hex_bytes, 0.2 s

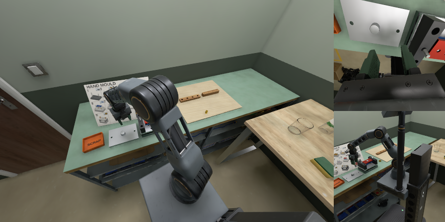R -256 541 419, -1 100 0, 77 1 64, 46. Base. Head -28 48. Camera 696, 0 74 67, 100 0 0

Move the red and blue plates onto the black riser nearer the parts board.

726A2374E7F27F139F359800800800800800
